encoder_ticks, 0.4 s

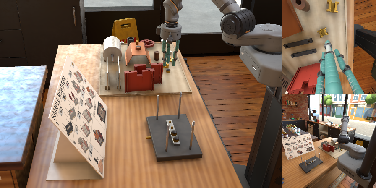R joints -2 58 47 108 -7 30 -4, 419 -296 67, 0 1 -100, -87 -49 0, 38. Torso joints 869. Base. Camera 740 1237 877, -10 -83 -54, -99 11 2
2025,2713,2578,3275,1966,2389,2003,38,869,0,0,2048

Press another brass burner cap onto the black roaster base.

2023,2715,2586,3274,1969,2379,2005,38,868,0,0,2048
